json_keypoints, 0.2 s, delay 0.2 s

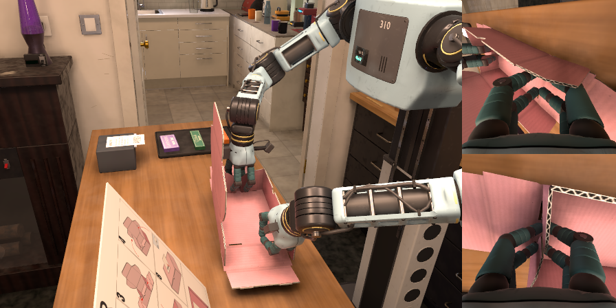R 429 -49 22, 5 0 -100, -8 100 0, 0, tips 17 0 128, 19 14 129, -19 7 126, -19 -7 126. L 416 192 42, 7 -66 -74, -7 74 -67, 0, tips 18 7 130, 19 -7 130, -19 -6 130, -19 7 130. Base. Camera 660 804 570, -21 -87 -45, -97 23 1
{"right": {"points": [422.8, -48.9, 142.3, 429.8, -58.6, 22.5, 428.2, -38.6, 22.5], "thumb": [17.4, 0.3, 127.8], "index": [18.6, 13.9, 128.8], "middle": [-18.6, 7.4, 126.4], "ring": [-18.6, -7.4, 126.0]}, "left": {"points": [407.7, 271.3, 131.5, 415.5, 199.0, 35.5, 416.9, 184.2, 48.8], "thumb": [18.5, 6.5, 130.5], "index": [18.6, -6.6, 130.2], "middle": [-18.6, -6.4, 130.1], "ring": [-18.6, 6.7, 130.4]}, "base": [0.0, 0.0, 0.000]}

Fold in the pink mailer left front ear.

{"right": {"points": [423.4, -49.4, 140.2, 430.3, -59.0, 20.4, 428.6, -39.1, 20.4], "thumb": [17.6, 11.2, 121.2], "index": [18.6, 0.1, 123.1], "middle": [-18.6, -4.4, 120.4], "ring": [-18.6, 4.9, 119.6]}, "left": {"points": [363.9, 266.6, 131.2, 371.0, 193.9, 35.5, 372.4, 179.1, 48.9], "thumb": [18.5, 0.5, 127.5], "index": [18.6, 3.3, 126.2], "middle": [-18.6, 2.6, 126.1], "ring": [-18.6, -2.3, 126.4]}}
